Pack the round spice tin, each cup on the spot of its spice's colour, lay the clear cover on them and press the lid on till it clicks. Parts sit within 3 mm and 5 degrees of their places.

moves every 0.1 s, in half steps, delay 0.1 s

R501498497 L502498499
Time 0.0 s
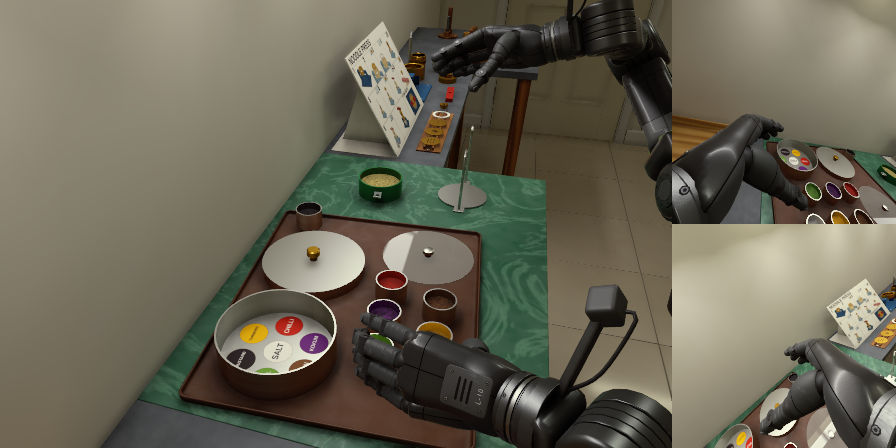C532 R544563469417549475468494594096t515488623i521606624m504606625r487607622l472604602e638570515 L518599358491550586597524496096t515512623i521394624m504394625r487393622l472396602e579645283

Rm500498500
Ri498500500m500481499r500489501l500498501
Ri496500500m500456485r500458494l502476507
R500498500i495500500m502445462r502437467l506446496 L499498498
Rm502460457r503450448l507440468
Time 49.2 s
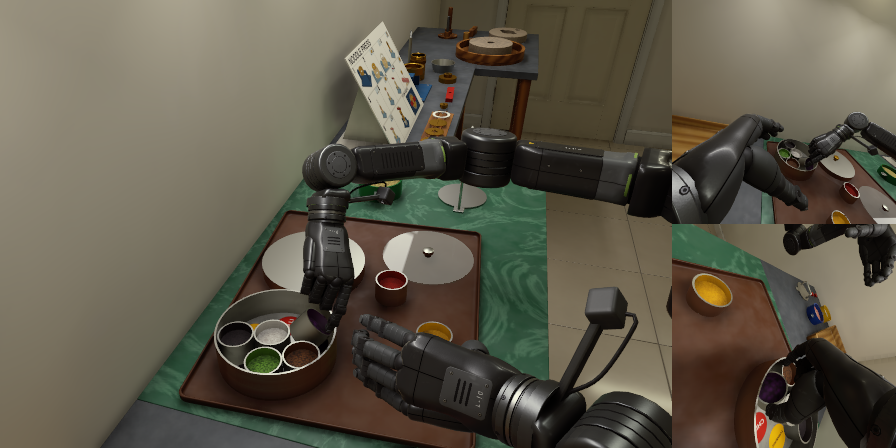C532 R492642419473596494524500403044t515506624i515586626m506544568r490542559l478540553e564604476 L518599358491550586597524496096t515512623i521394624m504394625r487393622l472396602e579645283

R600498488499536504500m500499505r500500502l500500503
R607502485499540504500i500499500m500499504r500500502l500500502e568488584
R615502483499542504500r500500502e566480574
R615506483498542505500e559480558
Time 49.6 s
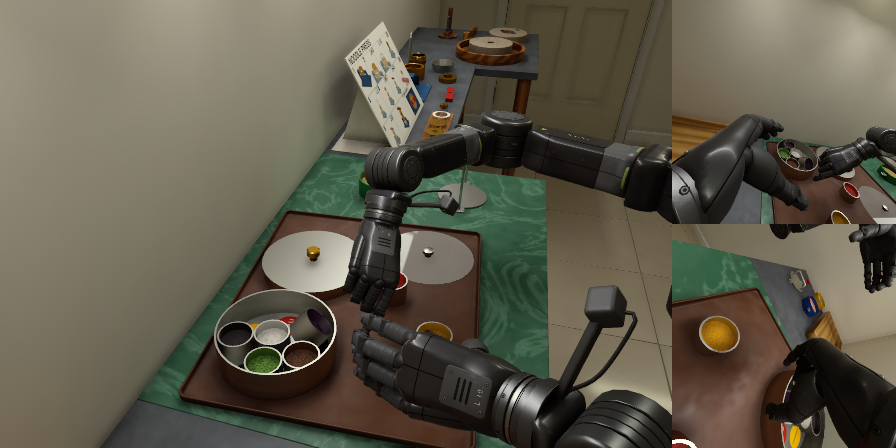C532 R510641418468595502499501400043t515507624i515586626m506543574r490541563l478539558e575603493 L518599358491550586597524496096t515512623i521394624m504394625r487393622l472396602e579645283

R607510484497538503500r500500502l501500501
R590516485499534503500l501500501
R573520489500524500500r500499501
R554522491500514500500r500499501
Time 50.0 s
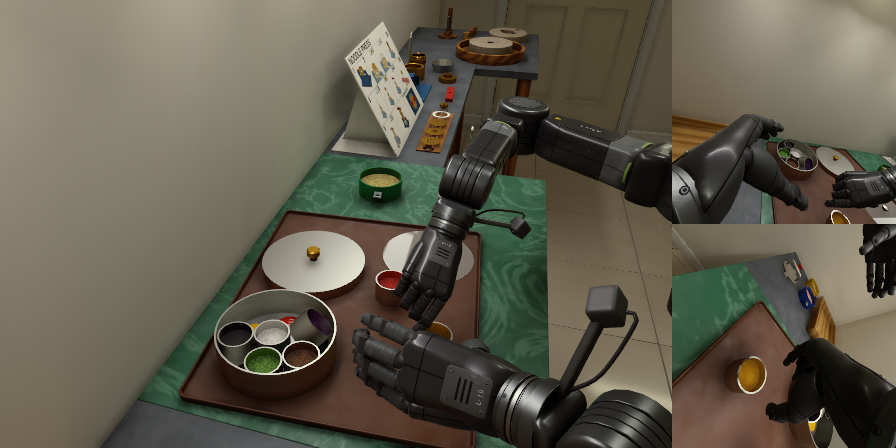C532 R529644415467594509475500403042t515507624i515586626m506543574r490541565l479539559e585600503 L518599358491550586597524496096t515512623i521394624m504394625r487393622l472396602e579645283

R535516496
hold
R506500500
hold
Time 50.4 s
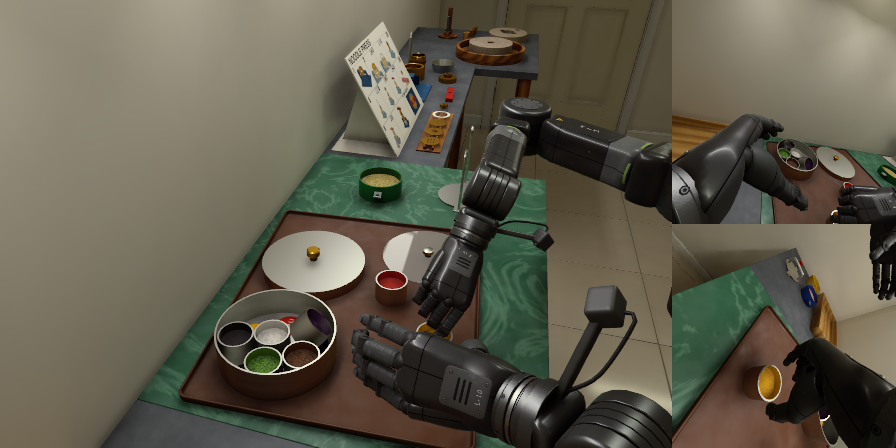C532 R535647414467594510471500404042t515507624i515586626m506543574r490540566l479539559e587602504 L518599358491550586597524496096t515512623i521394624m504394625r487393622l472396602e579645283

hold
R502512499t500499500i500502500
R500524500
R500532500
R500528500t500499500
hold
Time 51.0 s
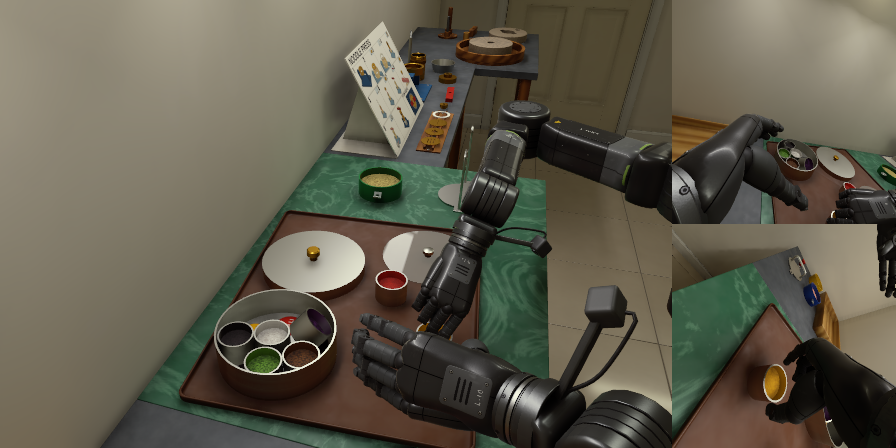C532 R535650414467594510471500404044t515507624i515588626m506543574r490540566l479539559e587604504 L518599358491550586597524496096t515512623i521394624m504394625r487393622l472396602e579645283

hold
R502498499
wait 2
R503500501t500505500i500496500
Ri500490500
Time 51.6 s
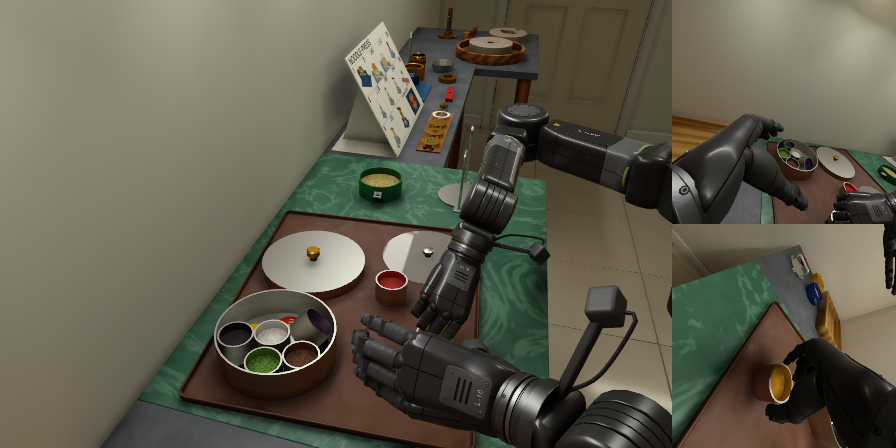C532 R535653414467594510471500404044t515506624i515588626m506543574r490540566l479539559e587605504 L518599358491550586597524496096t515512623i521394624m504394625r487393622l472396602e579645283

hold
Rt500504500i500496500
R502498499t500507500i500493499
Rt502525496i502476495m500500498r500500498l500500498
Rt504541489i505460487m500500497r500500497
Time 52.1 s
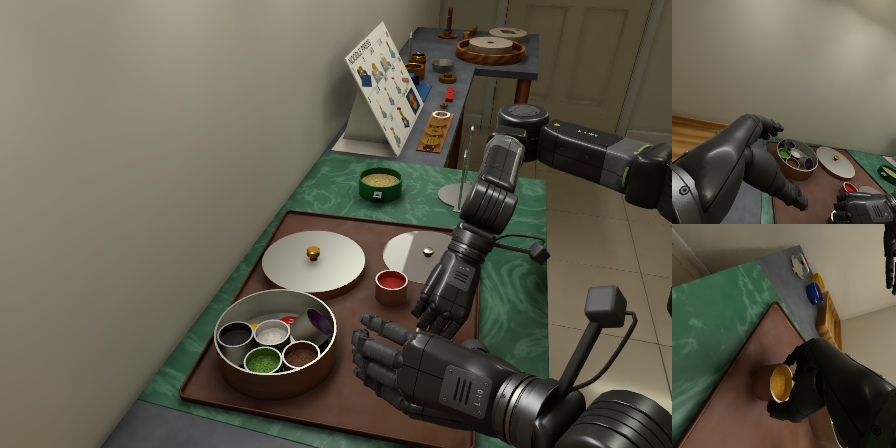C532 R535653414467594510471500404035t515511624i515579625m506543574r490540566l479539559e587605504 L518599358491550586597524496096t515512623i521394624m504394625r487393622l472396602e579645283

R502496499t504545487i506458485m500500497r500500497l501500497
R502482499t503541488i504460486m500500497r500500497
R502462499t503535491i502465489m500500497r500500497l501501498
R502438499500502500500t503527495i503472494m500500497r500500497l500500498e497466499
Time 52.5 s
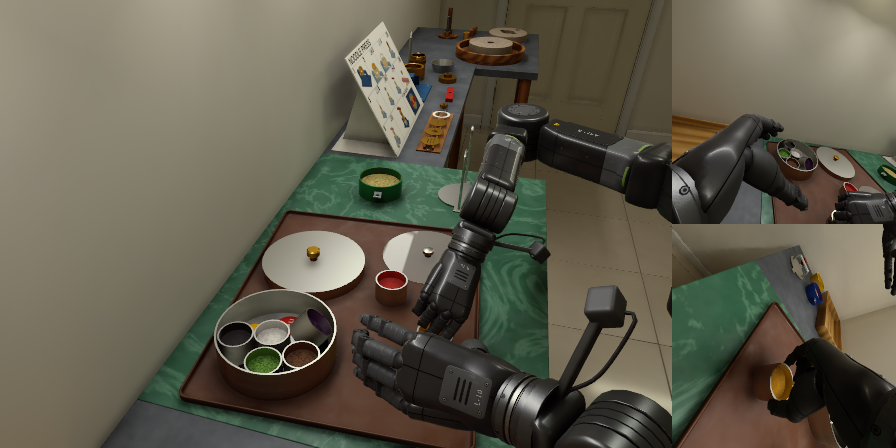C532 R535652414468594510471500404033t515513624i517579625m506544570r490540562l479539556e587605504 L518599358491550586597524496096t515512623i521394624m504394625r487393622l472396602e579645283

R498426501500506500500t502519497i501479496m500500497r500500497l500500498e497460497
R473422503500514500500t501514498i503484498m500500497l500500498e488460489
R445428507500522500500t499511499i501488499m500500497r500501497l500501498
R415454511500528500500t499508499i500491499m500500497l500501498
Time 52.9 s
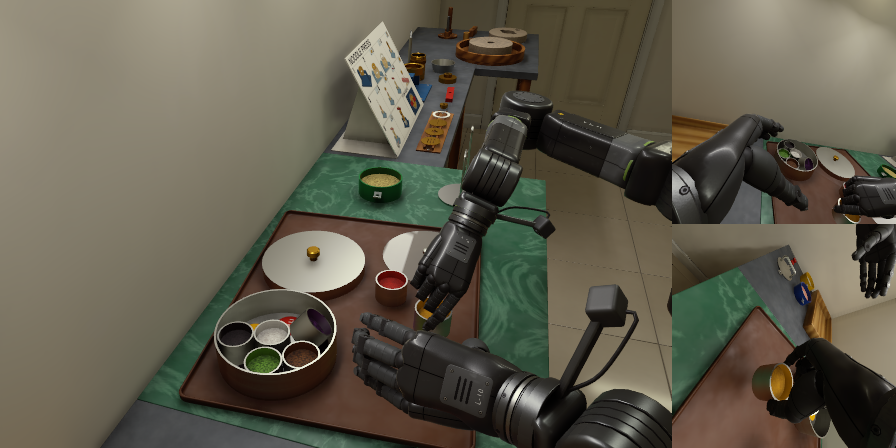C532 R532638415468594512466500406034t516512624i515579625m506544566r490540559l479540553e586598503 L518599358491550586597524496096t515512623i521394624m504394625r487393622l472396602e579645283

R396478513500530500500t500510499i501489499m500501498
R387496517500532500500t501516499i502484498r500502499l500501499
R385498517501532502500t501523497i502478496e457496456
R385498517501530502500t501524496i502477495e458492453
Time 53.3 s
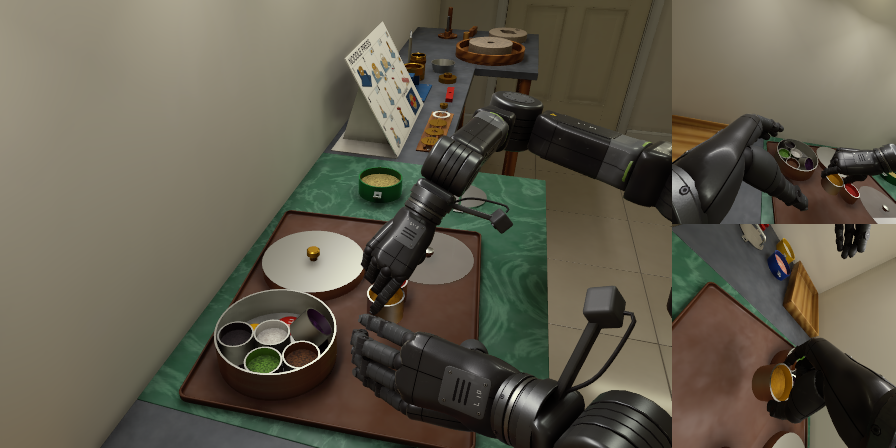C532 R512634418472594518448500415035t515512624i515579626m506544563r490542557l478541552e579596497 L518599358491550586597524496096t515512623i521394624m504394625r487393622l472396602e579645283

R385498517501530502500i502476495
R385500517501530502500i502477495m500501499
R383500516501532502500t501521497i502479496r499501499
R383500516501530504500t501520497i503480496
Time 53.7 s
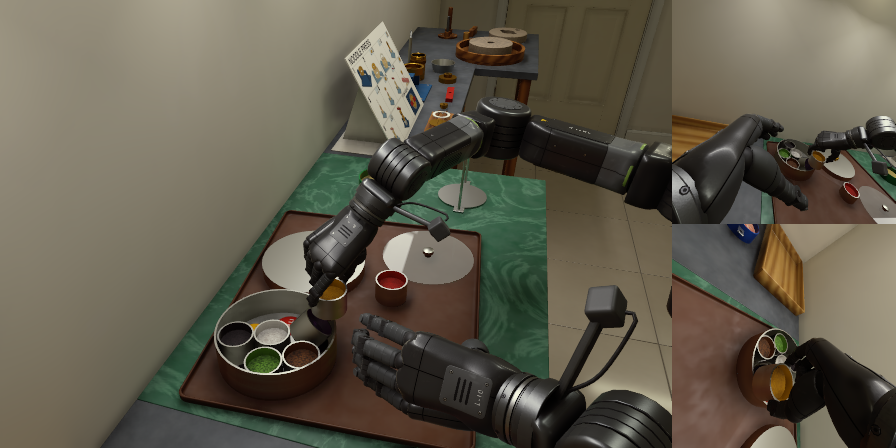C532 R490635421476594523432501427035t515512624i514579625m506545563r490543556l478541551e571595487 L518599358491550586597524496096t515512623i521394624m504394625r487393622l472396602e579645283

R385502517501530504500t501518498i503482497e457498420
R398506517501526502500t500517498i502483497
R410508515501524502500
R432510511t501519498i502481497
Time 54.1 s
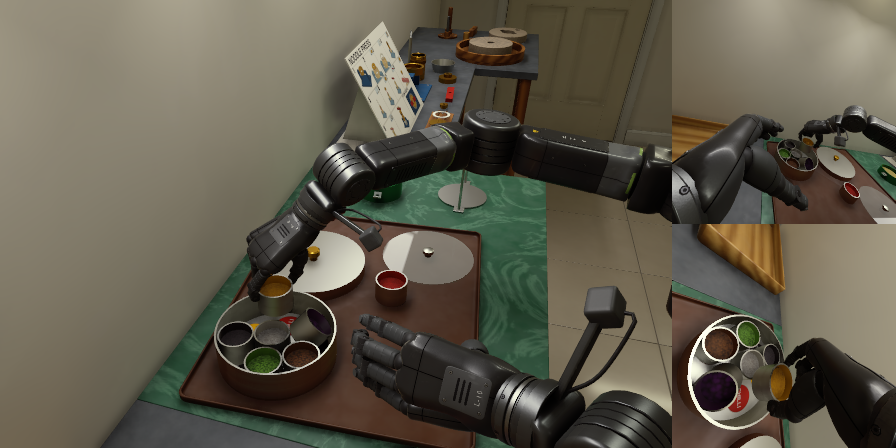C532 R469635424481594527419501441035t515512624i515579625m506545563r490543556l478541551e562595472 L518599358491550586597524496096t515512623i521394624m504394625r487393622l472396602e579645283

R454512508501506504500t501520497
R476506504
R492502503t501521497i501479496
hold
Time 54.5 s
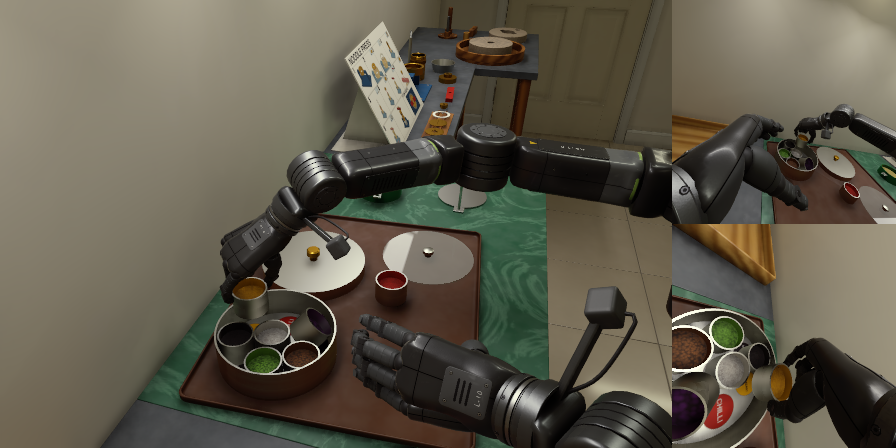C532 R460638425482594529416500445035t515512624i516579626m506545563r490543556l478541551e558597461 L518599358491550586597524496096t515512623i521394624m504394625r487393622l472396602e579645283

Rt502521497
Ri502480496
Rt501519498i502481497
hold
Ri502482497
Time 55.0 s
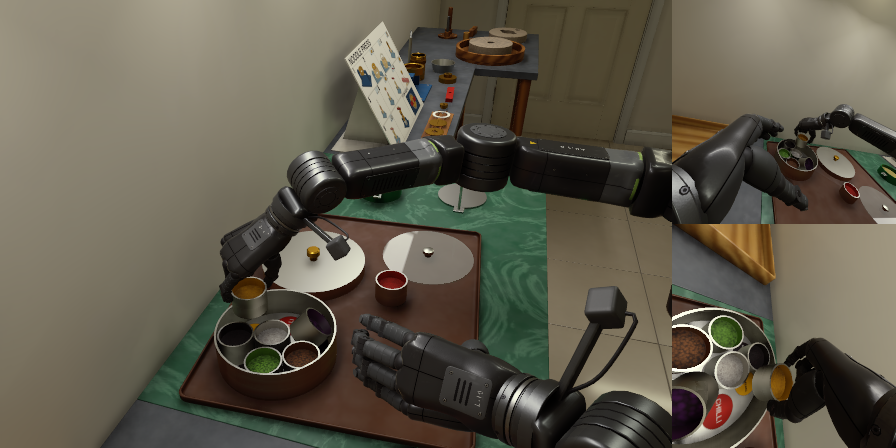C532 R460638425481594529417500445035t515512625i515579625m506545563r490543556l478541551e558597461 L518599358491550586597524496096t515512623i521394624m504394625r487393622l472396602e579645283

hold
R501504502497500499500i502481497
R499518504497500497500
R499534504497500497500t500520497i502480497
R501546502
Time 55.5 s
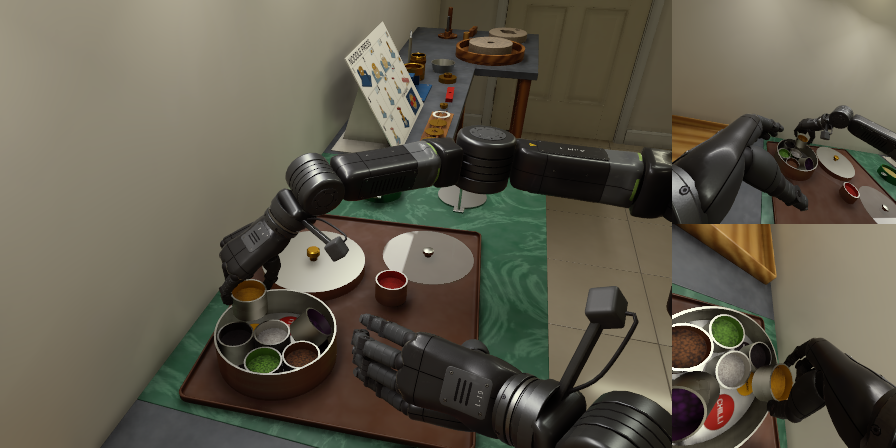C532 R460640426482594528417501445035t515512625i515579625m506545563r490543556l478541551e558598461 L518599358491550586597524496096t515512623i521394624m504394625r487393622l472396602e579645283

R502548499
R504552501
R502546499t503520497i503483497
R502540499
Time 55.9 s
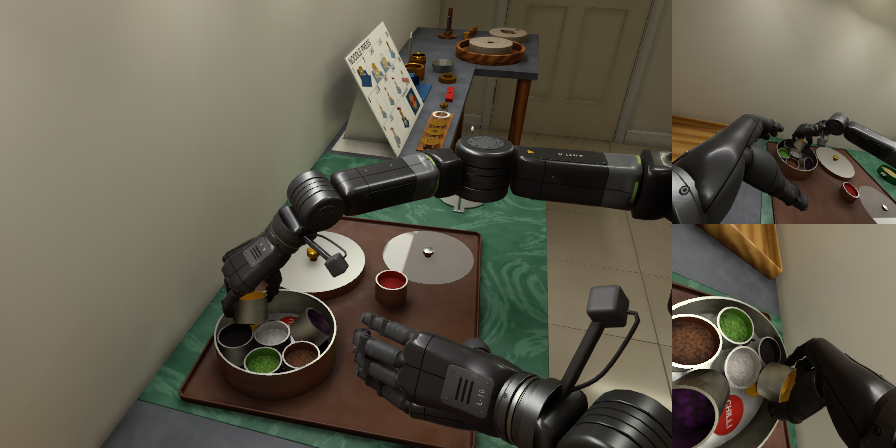C532 R459647426481595527416499445037t513510624i514578625m506545562r490543556l478541551e558602461 L518599358491550586597524496096t515512623i521394624m504394625r487393622l472396602e579645283

R503538501t503523497i503480496
Rt503528496i504476495
R504536501502500493500t503531495i504475494
Ri504475494
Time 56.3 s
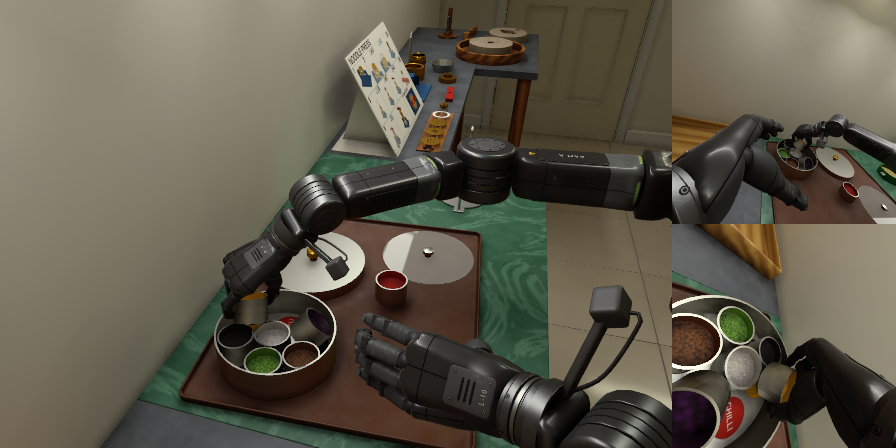C532 R459647426480594526416497445037t514509624i514577625m506545561r490543556l478541551e558603461 L519599358491550586597524496096t515512623i521394624m504394625r487393622l472396602e579645283

hold
hold
R504520501
R504504501e497490492
R502484499t502529495i503476495
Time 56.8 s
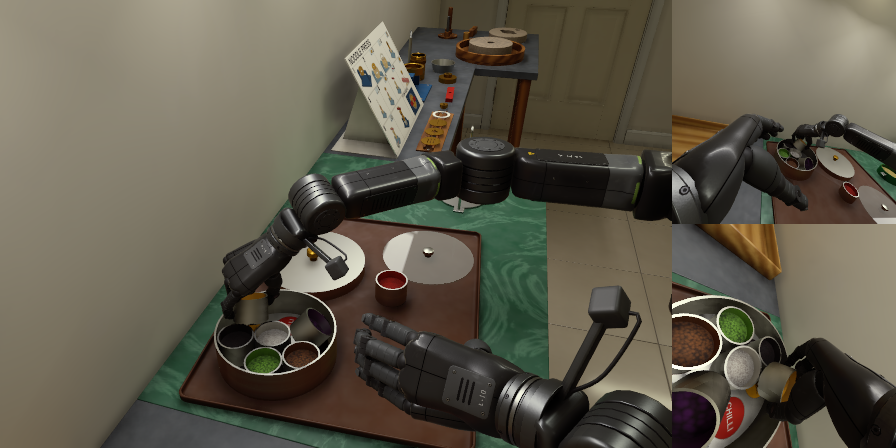C532 R459647426481595526416498446037t515509624i514577625m506546562r490543556l478541551e558603461 L519599358491550586597524496096t515512623i521394624m504394625r487393622l472396602e579645283

R502466499
R504452499t501527496i503478496
R506448500t501524497i503479496
R506468500t501521498i502481497
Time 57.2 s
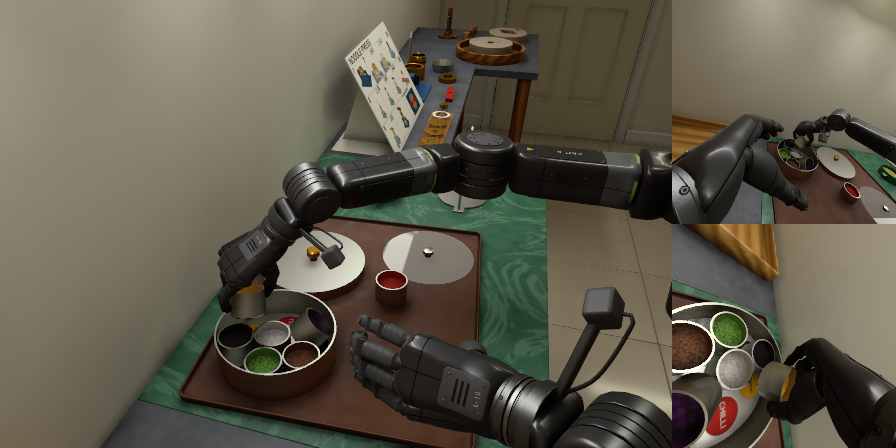C532 R459642425483595527416500445036t515511624i515578625m506546562r490543556l478541551e557599460 L518599358491550586597524496096t515512623i521394624m504394625r487393622l472396602e579645283

R503486501t501519498i501482497
hold
Rt502520498i502480497
Ri503479496
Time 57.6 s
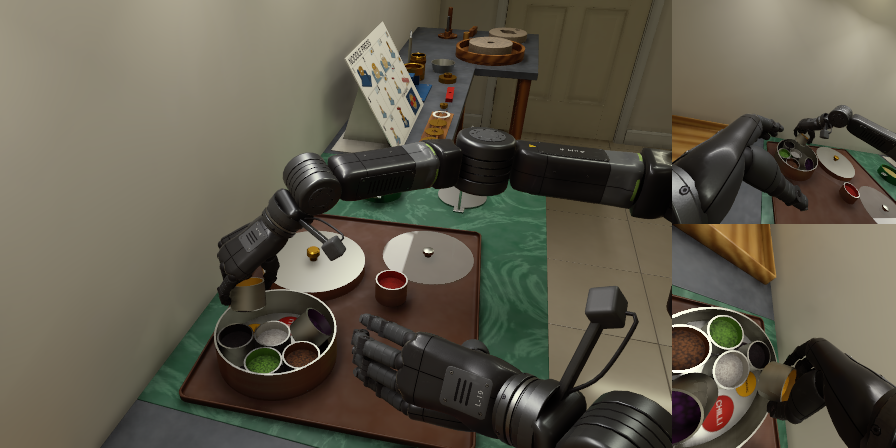C532 R459639426483595527416501445036t515511624i514578625m506546562r490543556l478541551e557598459 L518599358491550586597524496096t515512623i521394624m504394625r487393622l472396602e579645283

hold
Rt501521497
Rt502524497i502477496
Rt502525496i502476495
R504488501t502526496
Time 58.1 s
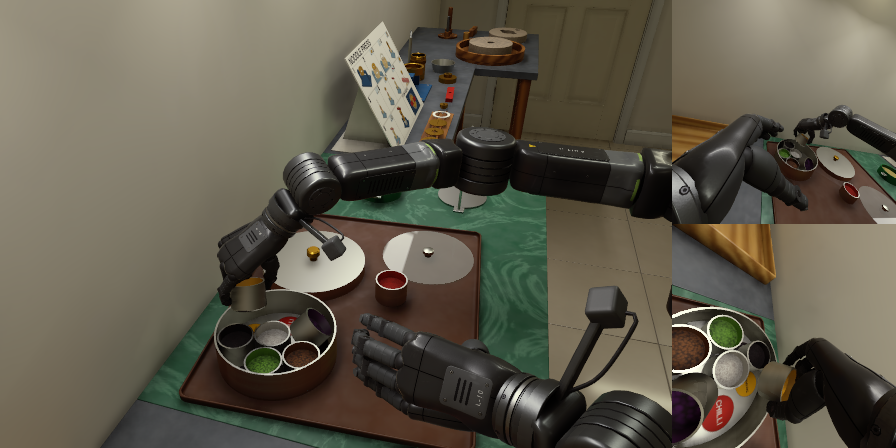C532 R459639426483595527416501445036t515510624i515578625m506546562r490543556l478541551e557598459 L518599358491550586597524496096t515512623i521394624m504394625r487393622l472396602e579645283

R504470501t502525496i502477495
R520456495503496501500
R546456486510490505500t502523497i502479496
R574468476515484507500e522474562
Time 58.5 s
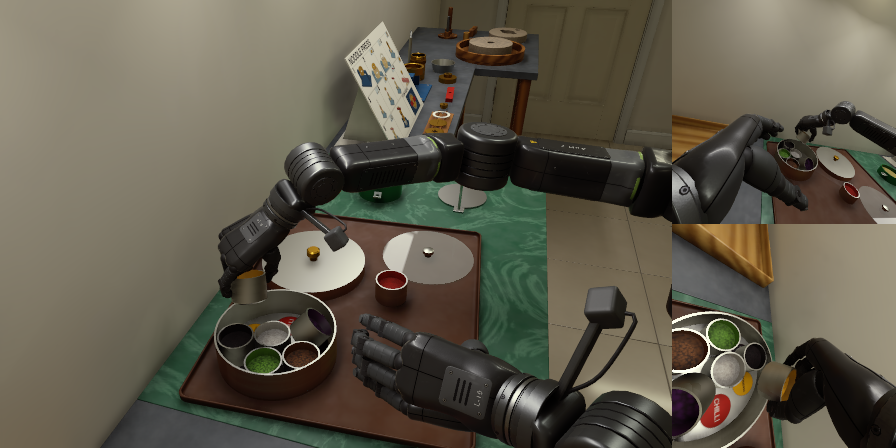C532 R461634425482594528417501444036t515511624i515578625m506546562r490543556l478541551e558596460 L518599358491550586597524496096t515512623i521394624m504394625r487393622l472396602e579645283

R598484470520480508500t501521497i502480496e529476570
R609498466520478510500e529480564
R614504462522478509500t501520498i502481497e528486554
R616504461522478509500e523484541
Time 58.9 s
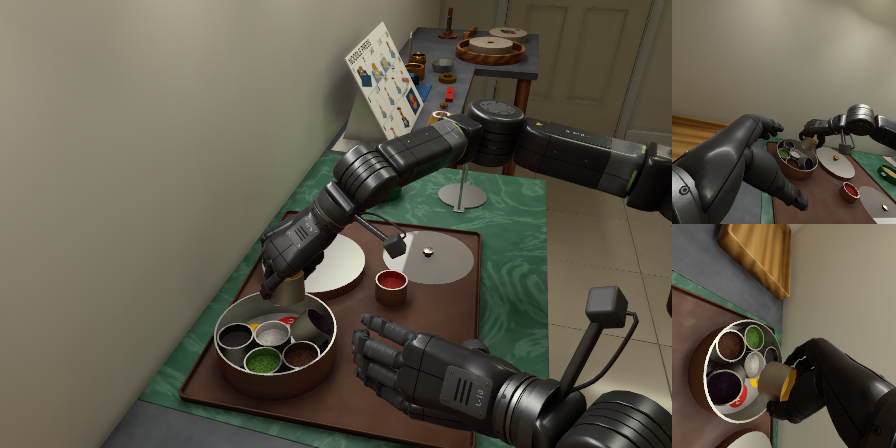C532 R478631419472588537425504434036t515511624i514578625m506546562r490543556l478541551e563591473 L518599358491550586597524496096t515512623i521394624m504394625r487393622l472396602e579645283

R614504462522478509500e520486531
R612504463522476509500t501521497i502479496e513486519
R612504463522478507500e511482513
R604518465522478507500
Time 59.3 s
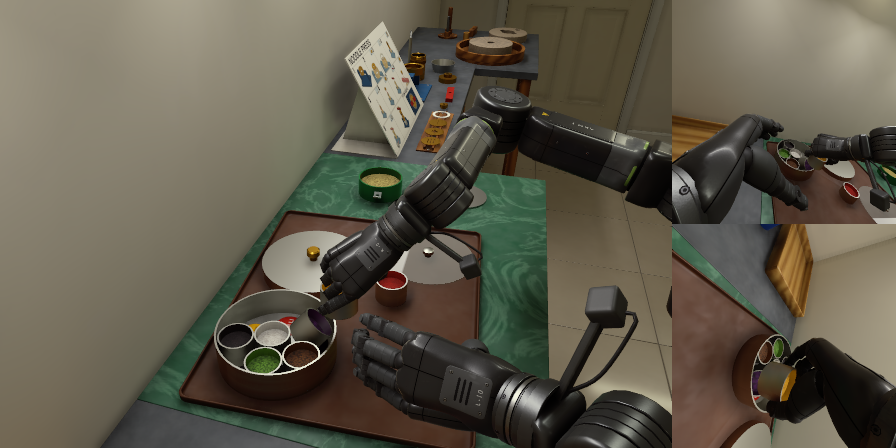C532 R499632412459580544436509424036t515511624i514578625m506546562r490543556l478541551e567588480 L518599358491550586597524496096t515512623i521394624m504394625r487393622l472396602e579645283

R586536472520480508500
R557566482517484505500
R531584491
R511588496
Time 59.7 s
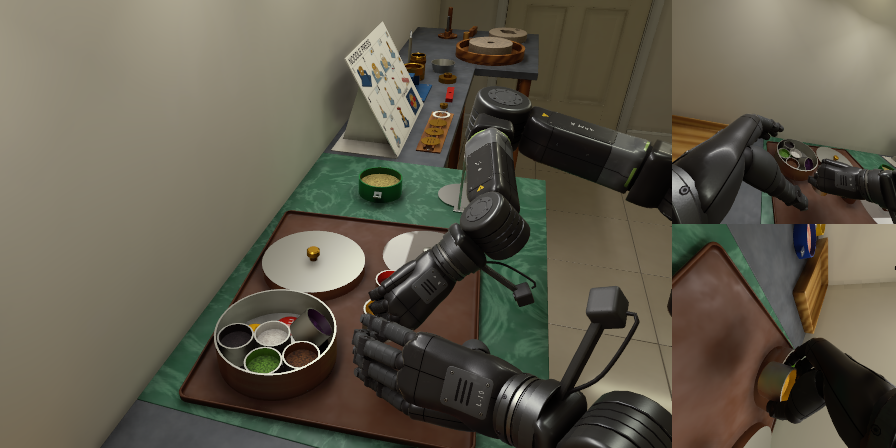C532 R514640408450572548444516418036t515511624i514578625m506546562r490543556l478541551e567589480 L518599358491550586597524496096t515512623i521394624m504394625r487393622l472396602e579645283

R504578499e492542494
R502560499i503480496e494530494
R503538501
R503522501
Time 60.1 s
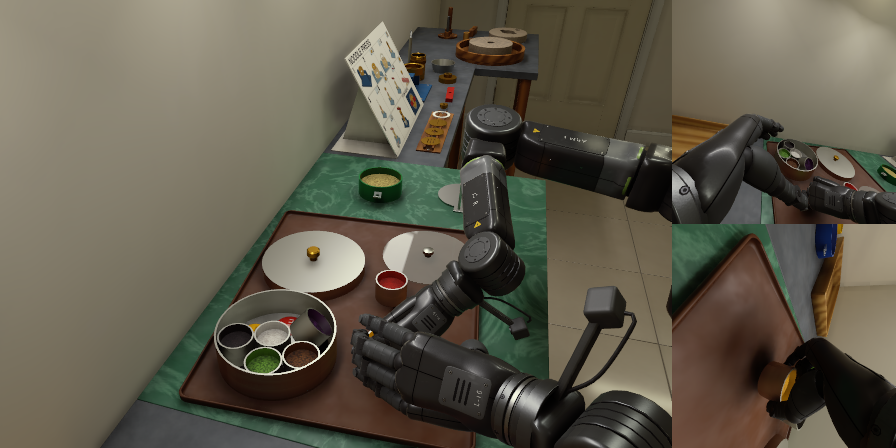C532 R514654407451572548445517418036t515511624i514578625m506546562r490543556l478541551e565597479 L518599358491550586597524496096t515512623i521394624m504394625r487393622l472396602e579645283

Rt501522497i503478496
Rt501524497i503477495
Ri503476495
Rt501525496
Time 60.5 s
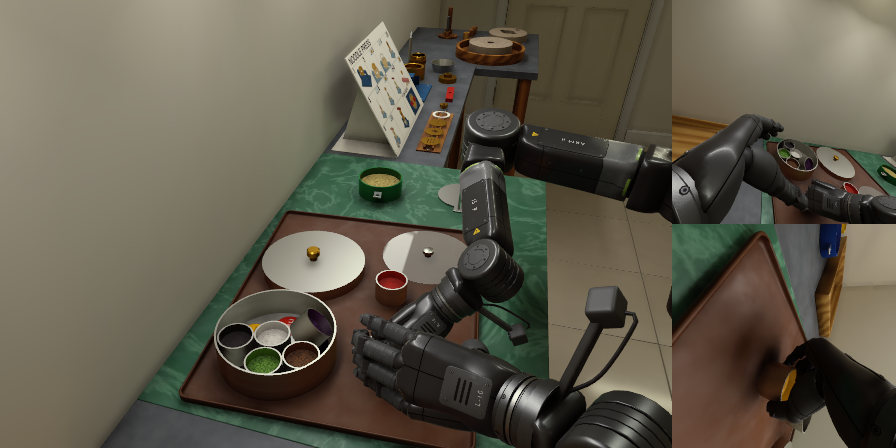C532 R514656407451572548445517418036t515511624i515578625m506546562r490543556l478541551e565598479 L518599358491550586597524496096t515512623i521394624m504394625r487393622l472396602e579645283

R503496501501500502500i502475494
hold
Ri502476495
Ri503477495
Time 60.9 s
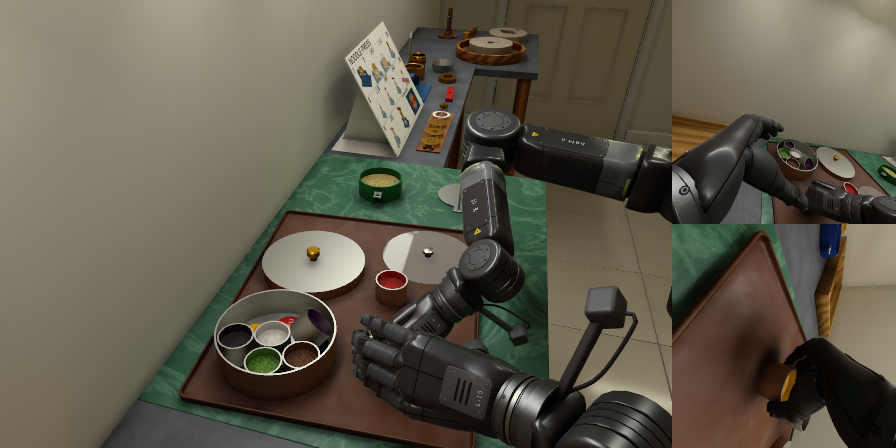C532 R514656407450572548445516418036t515511624i515578625m506546562r490543556l478541551e565598479 L518599358491550586597524496096t515512623i521394624m504394625r487393622l472396602e579645283

Rt501518498i502483497
R502500499t500506500i500494500
Rt500499500i499500500
R501500502t500499500i500501500
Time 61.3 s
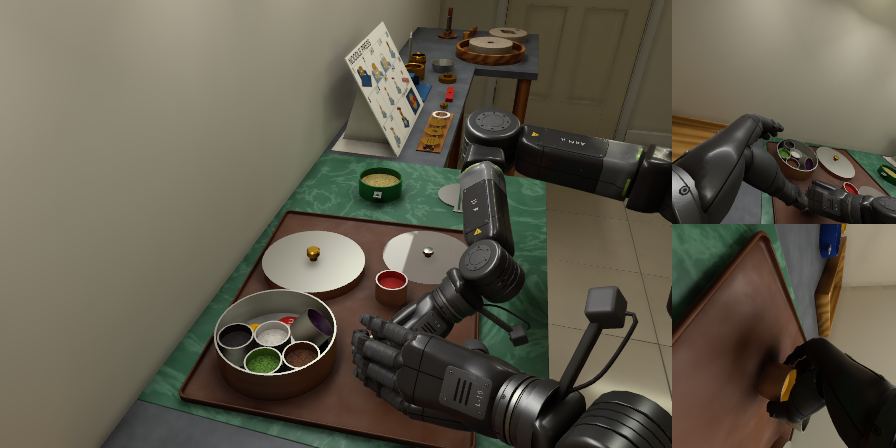C532 R514656407450572548445516418037t515510624i515579626m506546562r490543556l478541551e565598479 L518599358491550586597524496096t515512623i521394624m504394625r487393622l472396602e579645283

Rt500498500i500501500
Rt500498500i500502500
R503492501t500495500i500507500m500499502r500499501l500499501
R503470501t500496500m500498506r500500503l500499504
R503446501500498500500t500499500m500498507r500499504l500499503
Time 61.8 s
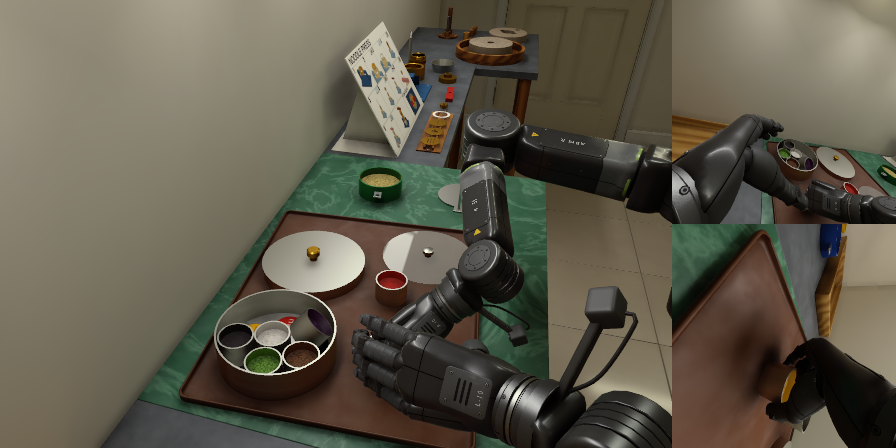C532 R514656407450572548445517418043t515507624i514583626m506545563r490543556l478541551e565599479 L518599358491550586597524496096t515512623i521394624m504394625r487393622l472396602e579645283

R503438501499492498500m500499507r500498507l501499505
R503444501498486494500t500502500m500500506l501499504
R496450506496476489500r500500503l501499504
R488452513493468487500r500500502e530470538
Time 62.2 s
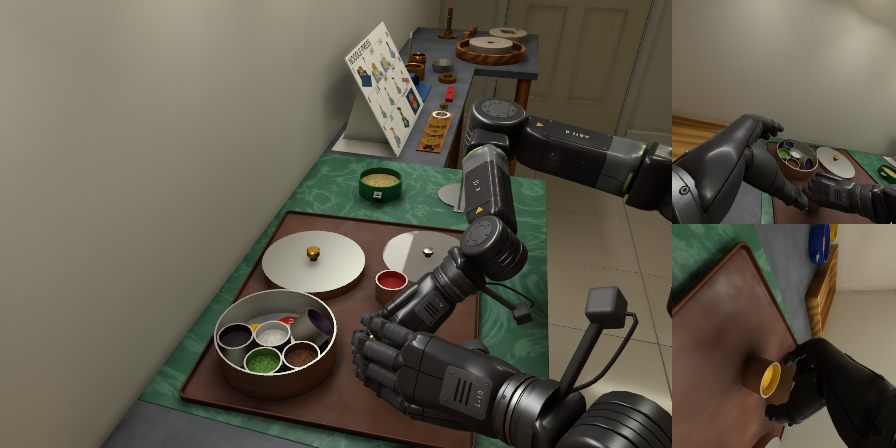C532 R514647407449573546449517416045t515506624i514588626m506543572r490541563l478539557e567593481 L518599358491550586597524496096t515512623i521394624m504394625r487393622l472396602e579645283

R474460518491462486500
R465470521491460486500
R457484524492460484500r500499501
R452490526493460486500
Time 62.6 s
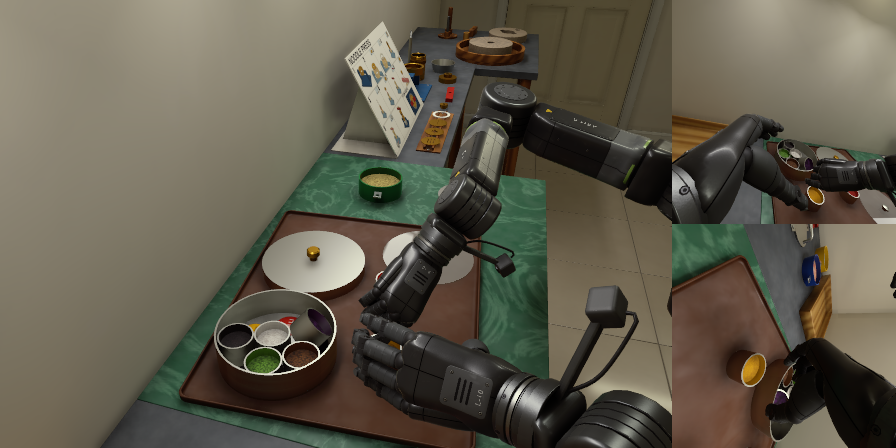C532 R510640409447579530471517406044t515506624i515588626m506543574r490541565l479539559e572589488 L518599358491550586597524496096t515512623i521394624m504394625r487393622l472396602e579645283

R450496526491460486500
R451498528491460486500
R452500526493460486500
R453502523493460486500m500500501
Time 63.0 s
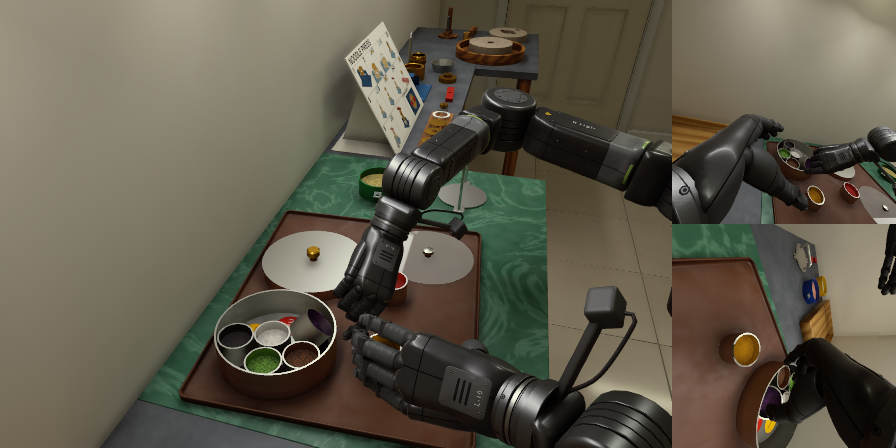C532 R500639414450586512498513401044t515506624i515588626m506543574r490540566l479539559e573593490 L518599358491550586597524496096t515512623i521394624m504394625r487393622l472396602e579645283

R459504521493464487500
R464504519494470489500
R469506515496480495500
R472508512497490499500
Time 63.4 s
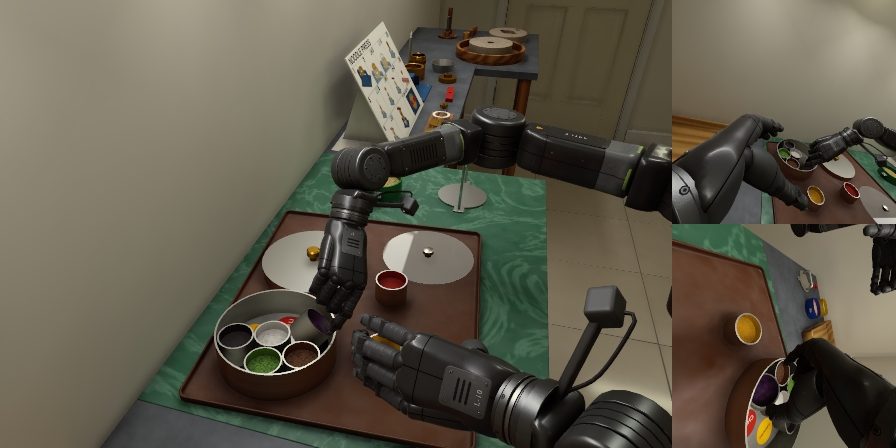C532 R492640417457590497522507403044t515506624i515588626m506543575r490540566l479539559e568599484 L518599358491550586597524496096t515512623i521394624m504394625r487393622l472396602e579645283

R484506508500496500500
hold
hold
hold
